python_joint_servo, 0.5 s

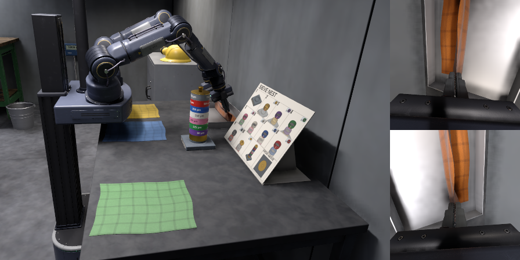R joints -15 70 1 66 -49 34 -40, 665 -30 80, 39 0 -92, 92 -1 39, 2. L joints -4 63 -3 73 -41 27 -56, 667 155 80, 39 0 -92, -92 1 -39, 2. Torso joints 573. Base. Camera 138 -1444 552, 23 90 -37, 97 -23 5
right.servo_j([-0.258, 1.230, 0.019, 1.151, -0.847, 0.599, -0.701])
right.gripper.move(0.002)
left.servo_j([-0.077, 1.096, -0.052, 1.280, -0.722, 0.465, -0.981])
left.gripper.move(0.002)
torso.move(0.573)
base.move(0.000, 0.000, 0.000)

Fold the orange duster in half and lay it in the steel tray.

right.servo_j([-0.282, 1.238, -0.031, 1.231, -0.873, 0.524, -0.622])
right.gripper.move(0.001)
left.servo_j([-0.099, 1.105, -0.106, 1.359, -0.744, 0.384, -0.920])
left.gripper.move(0.000)
